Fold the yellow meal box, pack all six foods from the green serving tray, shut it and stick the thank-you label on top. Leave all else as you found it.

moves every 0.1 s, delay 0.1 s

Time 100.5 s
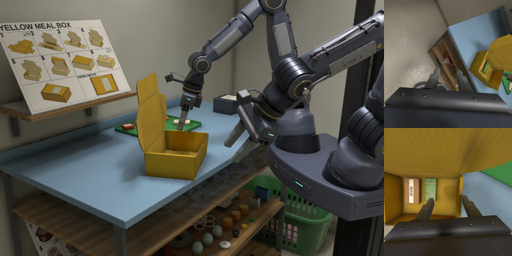C518 R490606581472596500506502600071e564499589 L522587467448582523472458586040e621501460

R516499565500493504496
R509500565500492504500
R497501560500492504500
R480503546500492504497
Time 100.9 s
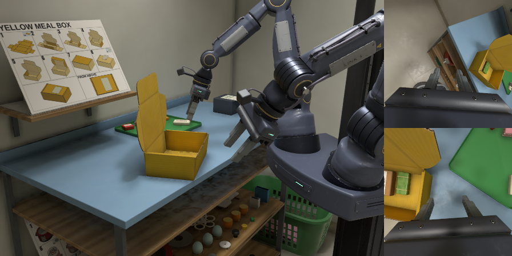C518 R496606610467594495495503600067e574499609 L522587467448582523472458586040e621501460

R468504535500492504500
R457505531500492505500e451512489
R446506530500491505500
R438507528500490506500
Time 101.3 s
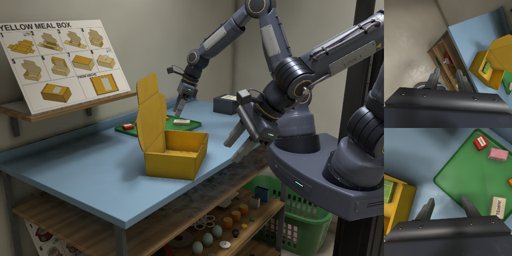C518 R480608626462592490483503598065e559503606 L522587467448582523472458586040e621501460

R435507528500490506500
R436506527500490506500
R437506526499490506500
R442506524499491506500
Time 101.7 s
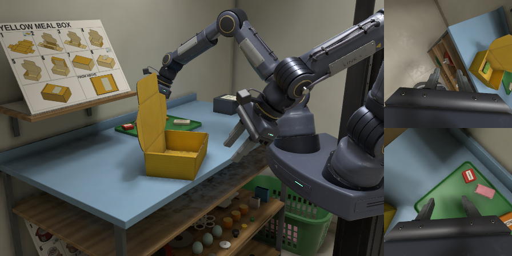C518 R451612638457589483468502595065e536518610 L522587467448582523472458586040e621501460

R451505521500492505500
R456503518500493505500
R466502513500495504500
R484500505
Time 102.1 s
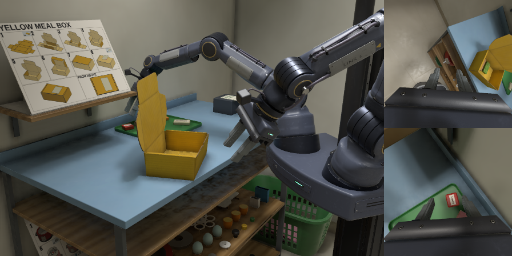C518 R429615648453585477456501590065e521540619 L522587467448582523472458586040e621501460

R497498500
hold
hold
hold
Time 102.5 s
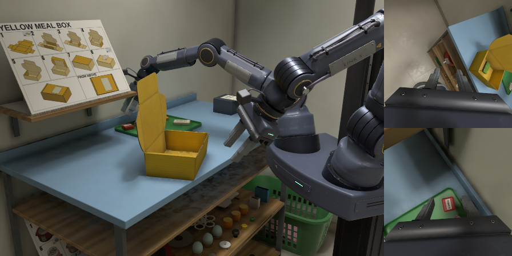C518 R427615649453585477456500590065e519546621 L522587467448582523472458586040e621501460

hold
R501498498
hold
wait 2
R504511499500495500496
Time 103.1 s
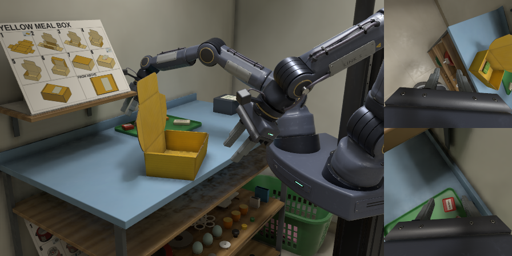C518 R427614648453585477456500590065e519545621 L522587467448582523472458586040e621501460

R506523499500491500500
R505527500500492500500
R503523500500495501496
R502519500500498501496
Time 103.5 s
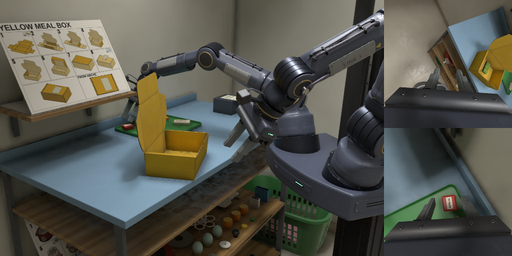C518 R428623648455585472447500585061e518550623 L522587467448582523472458586040e621501460

R502518500500499500496
R501510500500500500496
R501503499500500500496
hold
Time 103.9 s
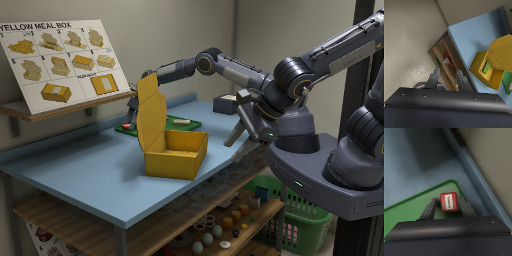C518 R429631648456585471446500584053e517555625 L522587467448582523472458586040e621501460

hold
R501498500500500500496
hold
R502499500500500500496
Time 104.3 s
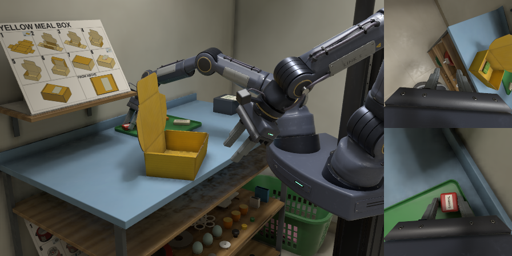C518 R429630648456585471445500584047e517555625 L522587467448582523472458586040e621501460

hold
R501498499500500500496
hold
R501499499500500500496
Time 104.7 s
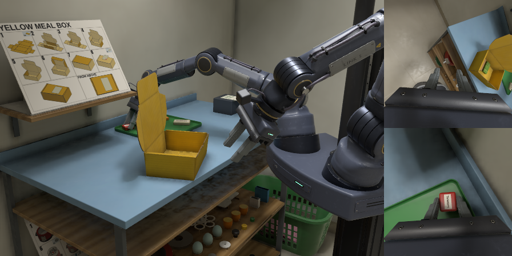C518 R429630648456585471445500584040e517555625 L522587467448582523472458586040e621501460

hold
R501497500
R501486500
R501475500e502489494
R501471499
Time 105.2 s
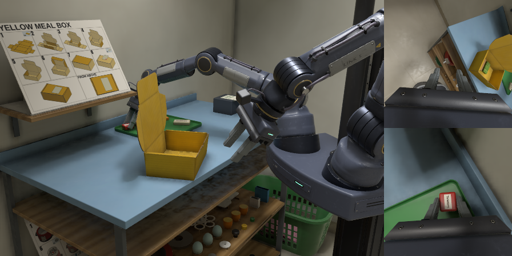C518 R429628648456585471445500584039e517554625 L522587467448582523472458586040e621501460

R501473499
R502483499
hold
R501498500
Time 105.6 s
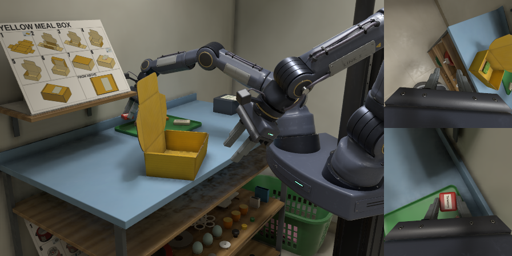C518 R429618648456585471445500584039e518549623 L522587467448582523472458586040e621501460

hold
hold
R517496493500503500500
R533493486501507499500
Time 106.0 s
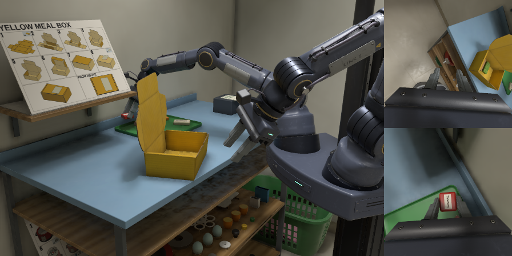C518 R429618648456585471445500584039e518549623 L522587467448582523472458586040e621501460

R541491483501508498500
R548491480501508496500
R556491477501509496500
R562489474500511496500
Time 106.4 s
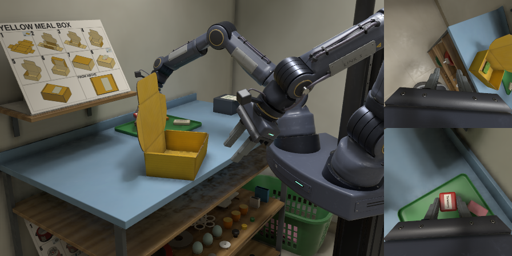C518 R445615641455586477456501590039e529527616 L522587467448582523472458586040e621501460

R566488473500512495500
R565489474501512495500
R565489473501512495500
R557490476500510495500
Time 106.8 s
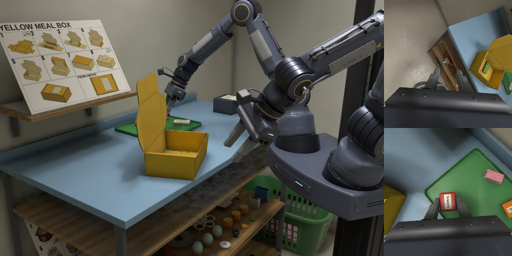C518 R473610630456589486472501596039e551507610 L522587467448582523472458586040e621501460

R545493482500508496500
R538494485500507497500
R535494484500507497500
R531495478500507497500
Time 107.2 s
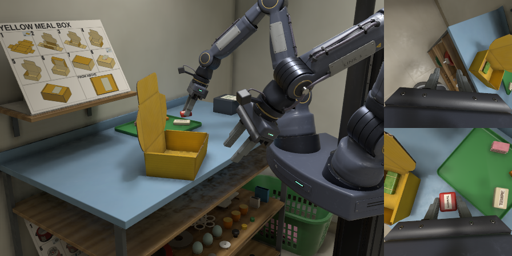C518 R494607620459591492485502599039e574500611 L522587467448582523472458586040e620501460

R527495473500508497500
R524495470501508497500
R515496462501508497500
R504498448501509498500
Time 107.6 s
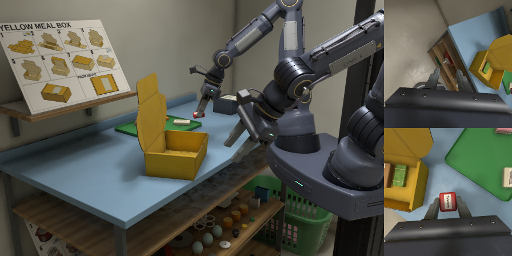C518 R506605609462593497497502600039e588501619 L522587467448582523472458586040e620501460

R494500440500509498500
R488501439499508497500
R486501440499507497500
R487501439500507498500
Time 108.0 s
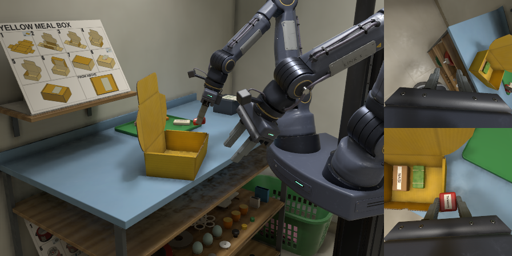C518 R504605584466594502509501600039e577500613 L522587467448582523472458586040e621501460

R488507443500507499500
R489515450500506499500
R493526468
R498537488499501500500
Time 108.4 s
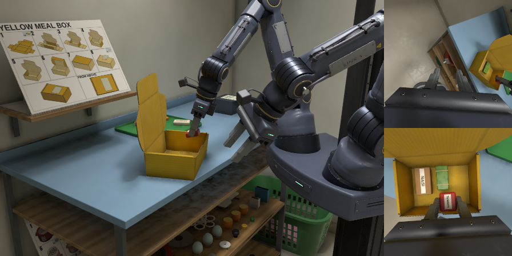C518 R498609559469595507519499598039e559500595 L522587467448582523472458586040e621501460

R501537500
R501532502
R501526501
R501522501
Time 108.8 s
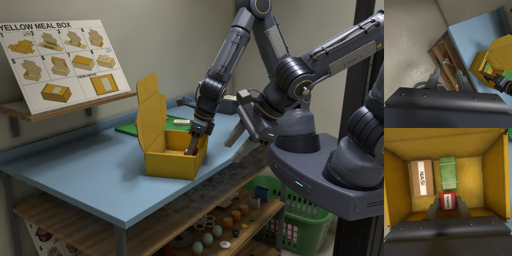C518 R498624556470595506520500598039e549504583 L522587467448582523472458586040e621501460

R501514501
R501505501
hold
R501502501500500499500
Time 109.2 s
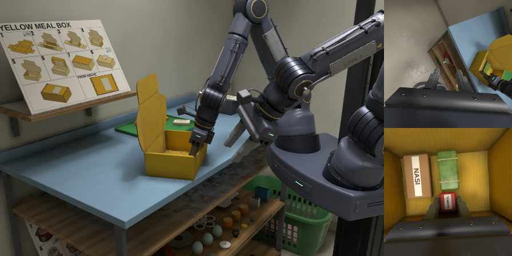C518 R498630556469595506520500598039e546507577 L522587467448582523472458586040e621501460

R501502501500500499514
R501501501500500499508
hold
hold
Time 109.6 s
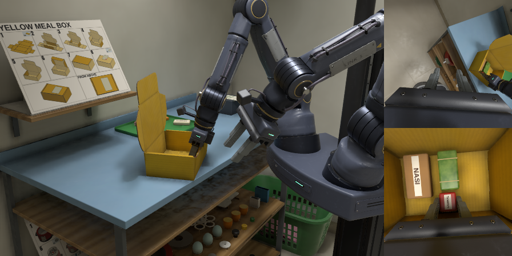C518 R498630556469595506520500598039e546507577 L522587467448582523472458586040e621501460

hold
R500500501500500500496
R501499501
R501486501
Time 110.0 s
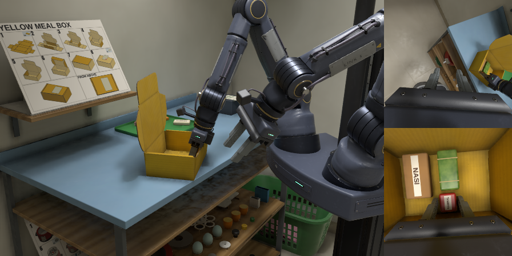C518 R498631556470595506520500598047e546507577 L522587467448582523472458586040e621501460

R501469501
R501455502
R501446504
R505456522
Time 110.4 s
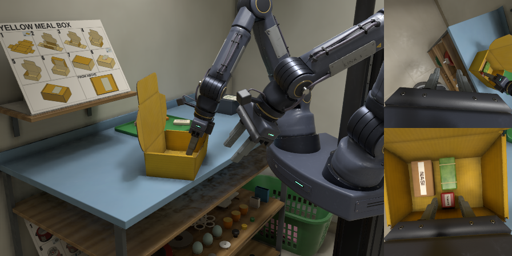C518 R498619556469595506520500598049e552503587 L522587467448582523472458586040e621501460

R512476548
R516491566500500500503
R517496571
R517498569
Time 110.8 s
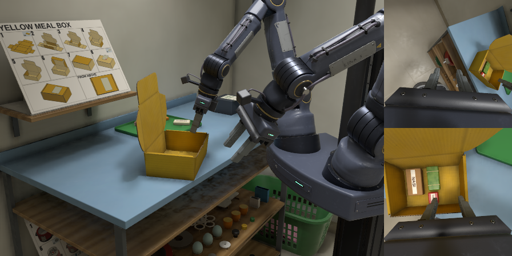C518 R502606574469595506520500598049e568500606 L522587467448582523472458586040e621501460

R516499570501500501500
R504500568501499501496
R490502568
R471504563
